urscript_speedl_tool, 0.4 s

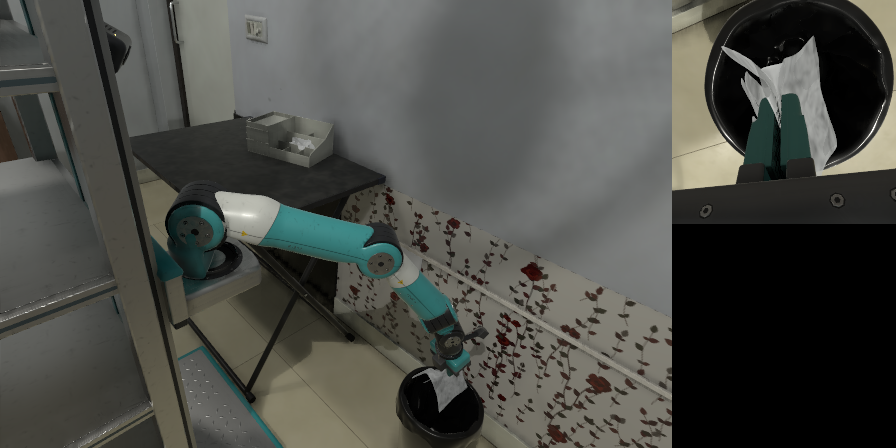R 361 879 739, 29 94 18, 54 0 -84, 2. Camera 1251, 3 51 86, 100 -5 0

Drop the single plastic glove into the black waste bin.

speedl(in_tool([-0.032, -0.001, 0.085, 0.00, 0.00, 0.00]), a=5)
rq_move(245)
